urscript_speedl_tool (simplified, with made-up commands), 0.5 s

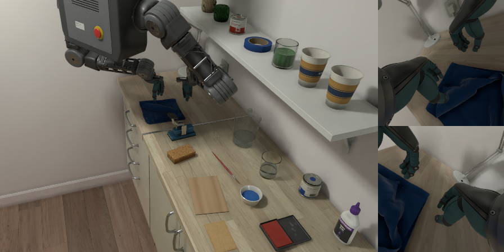R 37 897 1546, 1 100 0, -19 0 98, 20, tips 15 29 124, 21 64 125, 4 65 125, -13 65 121. L -112 886 1525, 1 100 -1, -35 -1 -94, 47, tips 14 -16 124, 21 -78 125, 4 -78 125, -13 -78 122. Base. Camera 958, 3 57 82, 100 -6 0

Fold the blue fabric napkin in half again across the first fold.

right: speedl(in_tool([0.000, 0.000, 0.000, 0.00, 0.00, 0.00]), a=5)
right: rq_move(202)
right: set_thumb([0.000, 0.000, 0.000])
right: set_index([0.000, 0.000, 0.000])
right: set_middle([0.000, 0.000, 0.000])
right: set_ring([0.000, 0.000, 0.000])
left: speedl(in_tool([-0.003, -0.021, 0.021, 0.00, -0.01, 0.45]), a=5)
left: rq_move(157)
left: set_thumb([0.001, -0.012, 0.000])
left: set_index([0.000, 0.011, 0.000])
left: set_middle([0.000, 0.009, 0.000])
left: set_ring([0.000, 0.011, 0.000])
set_base([0.000, 0.000, 0.000])
